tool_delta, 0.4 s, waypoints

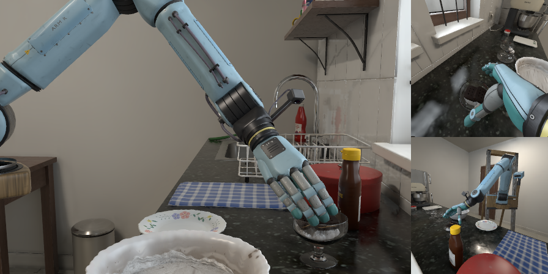R 193 207 663, 52 85 -2, 4 -5 -100, 96, tips 15 -22 117, 21 119 116, 4 118 118, -13 117 115, -29 114 95. Camera 316, 0 13 99, 100 0 0

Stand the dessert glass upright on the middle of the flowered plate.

R488498540500500500500t500497498i500496503m500496502r500498502l500500501
